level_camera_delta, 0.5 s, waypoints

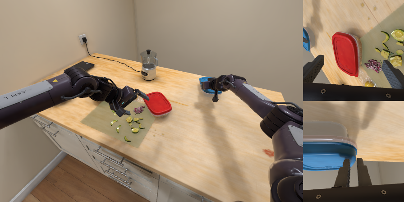R 358 523 742, -8 61 79, -100 0 -10, 13. L -67 427 448, 54 75 39, -75 63 -17, 110. Camera 595, 0 66 75, 100 0 0

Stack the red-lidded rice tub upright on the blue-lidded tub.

R487500471500498500495 L500500500
